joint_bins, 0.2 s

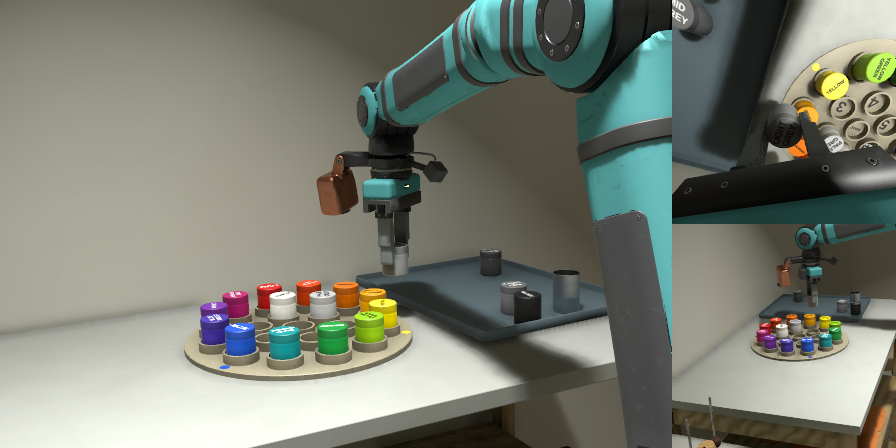R joints 7 11 92 0 77 -43, 760 -83 109, 0 0 -100, -59 81 0, 40. Camera -281 459 362, 91 -39 -17, -40 -92 -5

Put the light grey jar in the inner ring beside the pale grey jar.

115 123 136 128 126 141 79
